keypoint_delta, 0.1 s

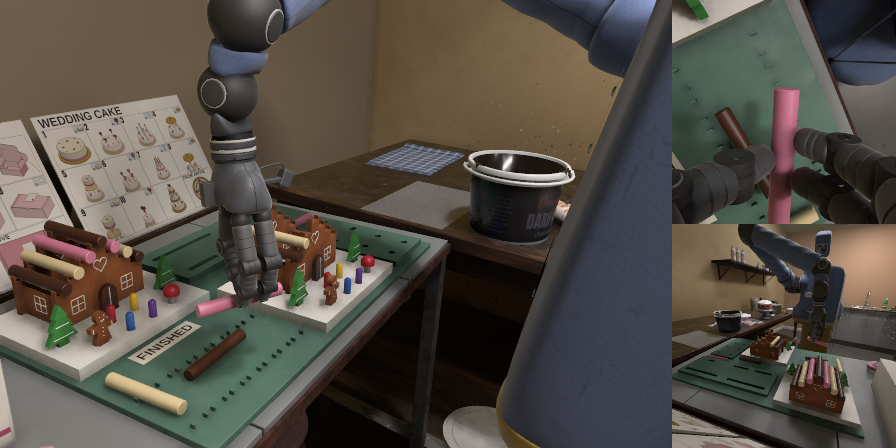R -110 370 716, 9 99 -10, 54 -13 -83, 12, tips 0 -18 177, 15 16 179, -15 16 178. Camera 503, 1 36 93, 100 -4 0

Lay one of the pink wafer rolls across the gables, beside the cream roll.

R506469525505498492487502508t500505498i500496499m500496499
